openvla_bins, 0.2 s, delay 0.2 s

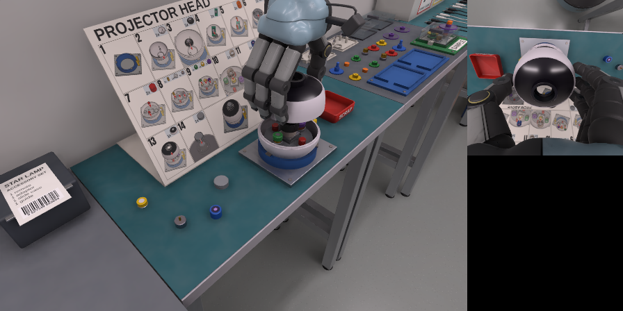R 104 -114 570, 4 75 66, -73 47 -49, 114, tips 0 -71 176, 30 59 178, 0 67 178, -30 59 178. Camera 439, -4 -75 -66

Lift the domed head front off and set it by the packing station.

103 139 116 128 128 128 167 128 128 128 128 128 128 128 128 128 128 128 128
